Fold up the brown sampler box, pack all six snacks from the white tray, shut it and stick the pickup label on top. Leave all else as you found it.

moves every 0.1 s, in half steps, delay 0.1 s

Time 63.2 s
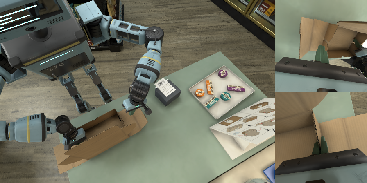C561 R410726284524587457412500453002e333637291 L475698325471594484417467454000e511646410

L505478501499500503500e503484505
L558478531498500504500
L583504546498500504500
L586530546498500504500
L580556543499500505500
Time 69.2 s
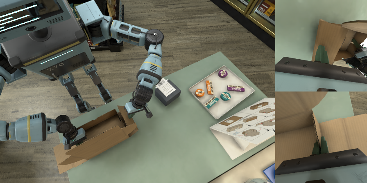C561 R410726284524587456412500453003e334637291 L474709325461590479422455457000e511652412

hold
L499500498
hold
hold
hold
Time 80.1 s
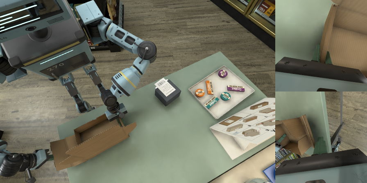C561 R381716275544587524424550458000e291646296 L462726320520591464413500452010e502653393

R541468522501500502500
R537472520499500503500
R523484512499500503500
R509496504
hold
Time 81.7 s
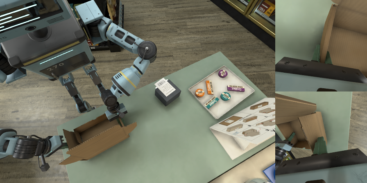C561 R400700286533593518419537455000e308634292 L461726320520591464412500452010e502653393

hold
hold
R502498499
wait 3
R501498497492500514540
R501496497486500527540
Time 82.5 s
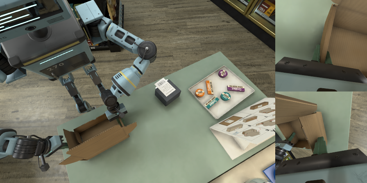C561 R400700286533593518419538455000e308634292 L461726320520591464412500452010e502653393

R504496500483500531540
R505498501484500528540
R509502504484500524540e555470502
R513508506484500519536
R521516511482500509500
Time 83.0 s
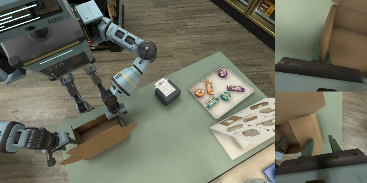C561 R401700286509600504413510452056e322626292 L461726320520591464412500452010e502653393

R527524514478500499500
R525540515477500493500
R519554512477500488500
R509562507476500487500
R502562503475498485500
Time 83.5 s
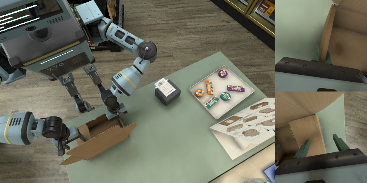C561 R406708288509598483412500452078e330625292 L461726320520591464412500452010e502653393

R501556502475498485500
R499550503478500487500e511522498
R499532503487500494500e509512499
hold
hold
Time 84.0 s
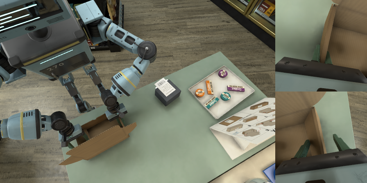C561 R407720289521591463413501451078e332630292 L461726320520591464413500452010e502653393

hold
hold
R499502498500500500460
R499502498500500500460
R499502498498500501460
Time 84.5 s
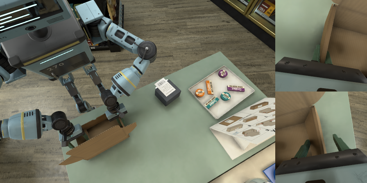C561 R407720289521591463413501451070e332631292 L461726320520591464412500452010e502653393

R498500497499500503460
R499500498501500502467
hold
hold
hold
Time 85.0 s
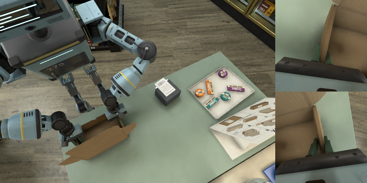C561 R407720289522591464413502451019e331631292 L461726320520591464412500452010e502653392

hold
hold
hold
R502504499
R502502499
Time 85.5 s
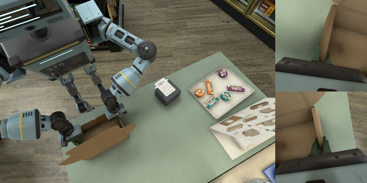C561 R406720289521591464412501452013e331631292 L461726320520591464412500452010e502653392

R503500501
R503496501
hold
R503496501
hold
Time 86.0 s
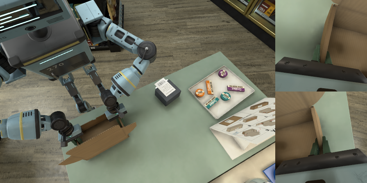C561 R406719289521591463413500451010e331630292 L461726320520591464412500452010e502653392

hold
hold
R504510502
R504520502
R504526502
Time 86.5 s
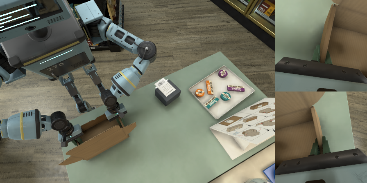C561 R406720289521591463413500451010e331630292 L461726320520591464413500452010e502653393

R504536502
R503544501
R504542502
R504536502
R504534502
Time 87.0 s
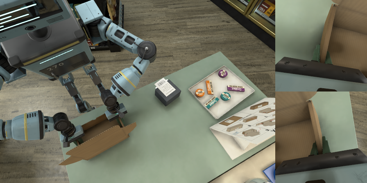C561 R406725289520591462413499451010e333634292 L461726320520591464413500452010e502653393

R504528502
hold
hold
hold
L501502497500500500500
hold
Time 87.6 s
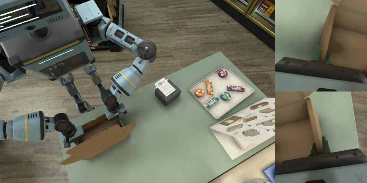C561 R406726289520591463413499451009e333635291 L461726320520591464413500452010e502653392

L502502496
hold
L502502499500500500500
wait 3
L501502497500500500526
hold
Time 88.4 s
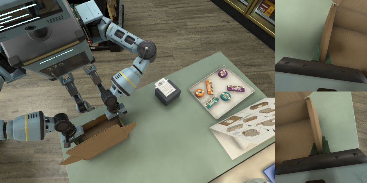C561 R406726289520591463413499451009e333635291 L461726320519592465413500451010e502653393

hold
hold
R503520501 L502498499499500498500
R502510499499500498500 L495478508496500498500
R501502497 L489456516
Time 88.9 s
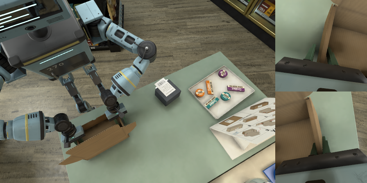C561 R406726289520591464413499451009e333635291 L461726321520591464413500451036e502652393

R501500497 L486438523
L486426527
L487414524
L494408525503500501500
R502500499498500501500 L519420540505500501500
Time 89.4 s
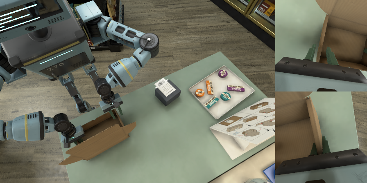C561 R406726289520591464413500451009e332635291 L457705327520591463412500452036e505644396

L544438562507500503500
L564468583507500503500e540478606
L572492597507500503500e535492626
L573504603508500505500e525504639
L572508604508500505500
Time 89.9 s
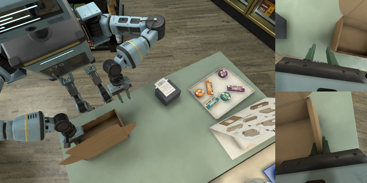C561 R406726289520591463413499451009e333635291 L472694347518593468412500452036e513636419

L568514606509498504500
L565516608509498504500
L560516608509500504500
L558520612509500504500
L555522612508500502500e442520637
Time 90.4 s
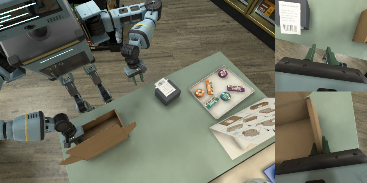C561 R406726288520591464413499451009e333634292 L490698377514596475413500452036e512639459

L555524612507500503500e432520627
L555524612508500505500e426518614
L555522612509500504500e421510598
L552524611509500504500e423504581
L550522603508498502500e430502565
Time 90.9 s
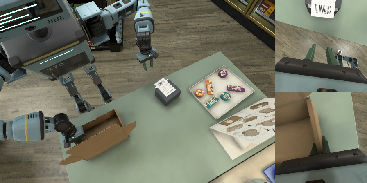C561 R406726289520591463413499451009e333635291 L505704408510598481412500452036e492644493

L539516581505498501500e447498543
L528510558504500502500e464500526
L515506528
R499502498 L504502507502500499500
hold
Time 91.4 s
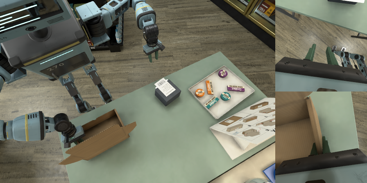C561 R406726289520591464413499451009e333635291 L513708424508598484413499451036e479644504

hold
R523502500
R549502504
R567502507
R576500506
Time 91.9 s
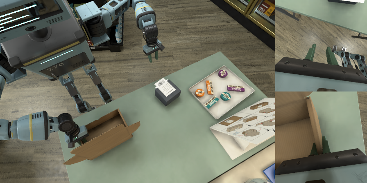C561 R413726289519591464413499451009e337636292 L513707424509598485413500451036e479644504

R583500506
R583500506
R581500507
R581500507
R581500507e568512536
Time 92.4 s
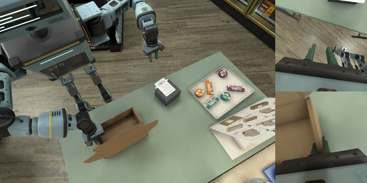C561 R435726291519591464413499451009e356640298 L513707424509598485413500451036e479644504

R581500507
R579500507
R574500507
R563500504
R549500504
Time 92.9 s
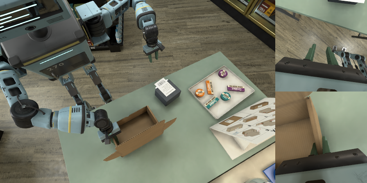C561 R456726293519591464413499451009e373645309 L513707424509598485413500451036e480644504

R526500501
hold
L500500500
hold
R499500498499500498526
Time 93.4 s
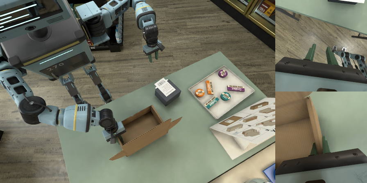C561 R461726293520591464413499451009e379648313 L513707424509598485413500451036e480644504

hold
R500502500
hold
R499498503
R494474510
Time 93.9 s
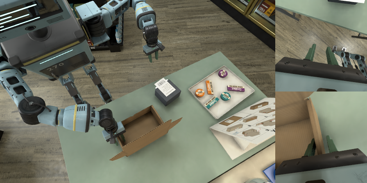C561 R461726293520591464413500451035e378648313 L513707424509598485413500451036e480644504

R489446521
R487426529
R484418535501500502500
R477408544505500504500
R471400552508500505500
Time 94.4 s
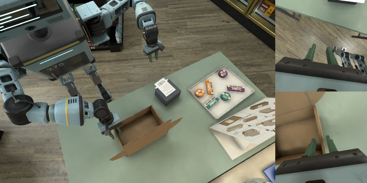C561 R457708301520591464413499451035e375636310 L513707424509598485413500451036e480644504

R466394560508500505500
R461390568510500506500
R458390570511500507500
R452392564511500507500e469434502
R428404543514502508500e445438491
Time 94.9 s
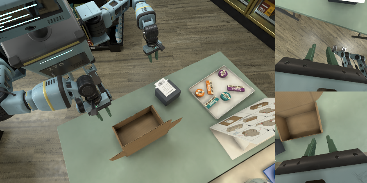C561 R447679318516594471413499451035e367618308 L513708424509598485413500451036e480644504

R402420519517502509500
R385450487518500510500
R377478462518500510500
R373494448518500510500
R374500445518500510500e374518468
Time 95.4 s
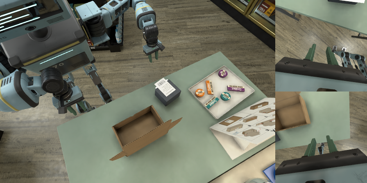C561 R418664316509598485413500451035e344608300 L513708424509598485413500451036e479644504

R374502445518500510500e377518481
R380502448518500510500e386524489
R402502456514500508500e409524496
R432502468510500506500e436516501
R464500482
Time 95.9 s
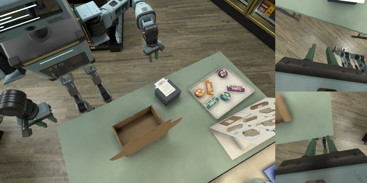C561 R388664303502600499413501451035e313614295 L513707424509598485413500451036e479644504

R487500494
hold
hold
R500498500
R500488500e506512494 L500490500e507452496
R500472500e508518490 L502474499e514402492
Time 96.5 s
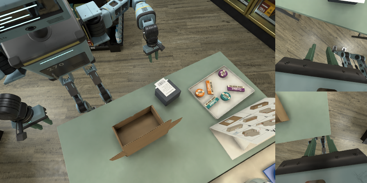C561 R385664302500600500413500451035e308615296 L513707424509598485413500451036e479644504

R500460500497500499500e508510493 L502458499499500498500e514386489
R500448500e509496499 L501446497e510386489
R501448502e508486502 L502448499497500499500e508404490
R499454503e506480506 L502456499e509422492
R498456501e502474511 L502458499e510432494
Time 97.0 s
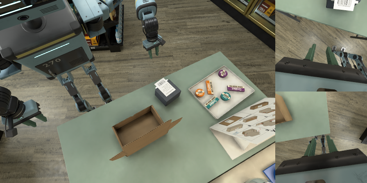C561 R385652302501600499413500451035e311616295 L513696423509598483413500451036e482616501

R500458500499500498500e501472513 L500458500e510436497
R500460500e502472515 L500458500e508442498
R500466500e503472517 L498464501e509450499
R500466500e504474519 L499466503e511450498
R500472500501500502500e504478523 L501470502e512454497
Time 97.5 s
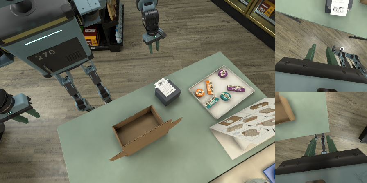C561 R385640302502600498413501451035e311608298 L513684423509598483413500451036e485600500

R501490497e504486523 L499484503503500501500e518466494
R502508496504500502500e505504513 L498500501504500502500e514480489
Re505512501 Le508490490
R500506500
hold
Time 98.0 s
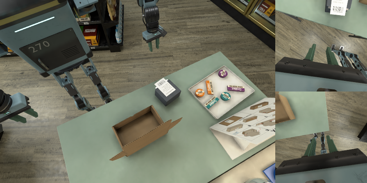C561 R385639302499600501413500451035e312607303 L513682424508599485413499451036e488592498

L499496503
hold
B500502499
B501505497
B502509494
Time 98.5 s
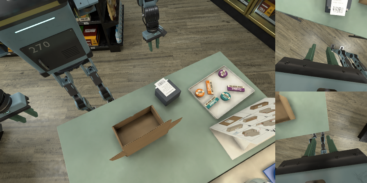C561 R385638302500600500413500451035e312606303 L513681424508598485413500451036e488591498

B503513492
B504516490
B505519489
B506522487
B506525485
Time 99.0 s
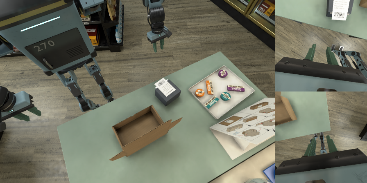C561 R389638304500600500411500454035e316606306 L520681421508598484411500454036e498591497

B506528483
B507530481
B508532480
B509534479
B509536479
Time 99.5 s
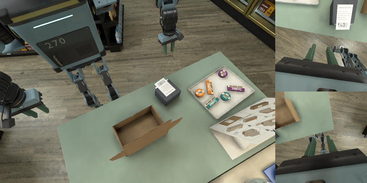C561 R397638307500600500408500460035e324606314 L536681415507598484408500460036e519591492

B509537478
B509537477
B510537477
B510538477
B509538477
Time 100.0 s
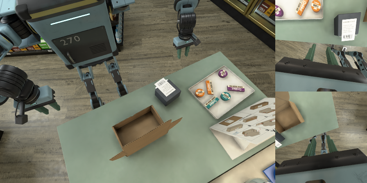C561 R407638310500600500405500468035e335606323 L555681406505598483405500468036e545591484

B509538477
B509537477
B509535478
B509534479
B508532480
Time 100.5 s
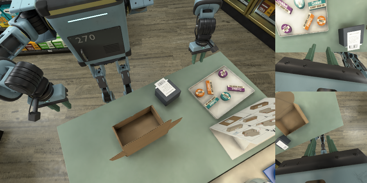C561 R418638312500600500403500476035e348606332 L574681395504598483403500476036e570591473

B507530482
B507528483
B506526484
B505523486
B505520488
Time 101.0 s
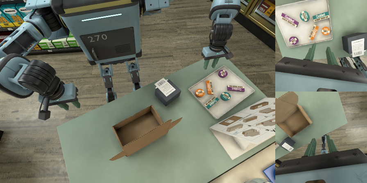C561 R427638313500600500401500483035e358606338 L588681385503598483401500483036e590591463

B504516490
B503513492
B502510494
B501506497
hold
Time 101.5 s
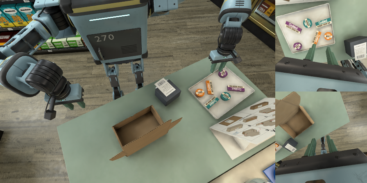C561 R432638313500600500401500487035e363606340 L595681379502598483401500487036e600591457

hold
hold
hold
hold
L527516498500480500519
